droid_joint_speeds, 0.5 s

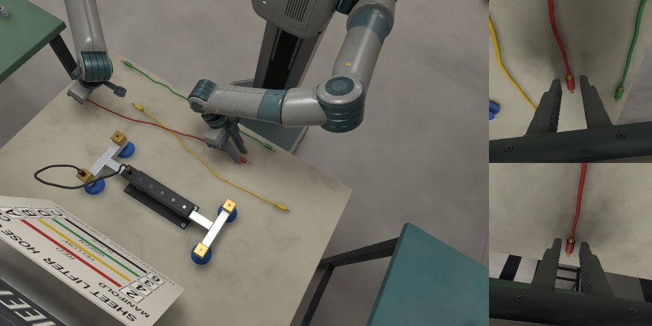R joints 101 39 -121 90 77 -88 -44, 672 -414 27, 4 -50 -87, 100 9 0, 28. L joints 100 11 -116 97 95 -95 -5, 569 124 27, -2 50 -87, -100 -4 0, 28. Torso joints 715. Base. Camera 962 257 949, -38 -11 -92, -51 85 11

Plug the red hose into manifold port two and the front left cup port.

[-0.02, 0.00, 0.00, -0.02, -0.01, 0.02, -0.01, 0.78, -0.02, 0.00, -0.01, -0.01, -0.02, 0.01, -0.01, 0.78, 0.000, 0.000, 0.000, 0.000]
